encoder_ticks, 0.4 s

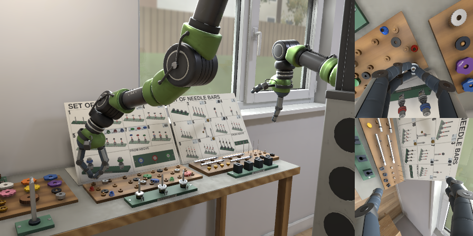R joints 5 -16 124 -5 -104 -5, 457 -266 256, 69 -8 -72, 72 4 69, 126, tips 0 -75 146, 12 74 147, -12 74 147. L joints 18 14 59 -34 -49 -121, 541 412 54, -1 -3 -100, 50 87 -3, 5, tips 0 11 145, 12 -13 146, -12 -11 147. Torso joints 814. Base. Camera -420 669 423, 84 -50 -19, -51 -86 2
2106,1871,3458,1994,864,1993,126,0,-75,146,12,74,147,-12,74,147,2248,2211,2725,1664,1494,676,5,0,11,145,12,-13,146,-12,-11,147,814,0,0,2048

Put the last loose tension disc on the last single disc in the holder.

2107,1871,3458,1994,864,1993,126,0,-75,146,12,74,147,-12,74,147,2216,2036,3016,1697,1378,631,0,0,5,143,12,-10,146,-12,-6,145,814,0,0,2048
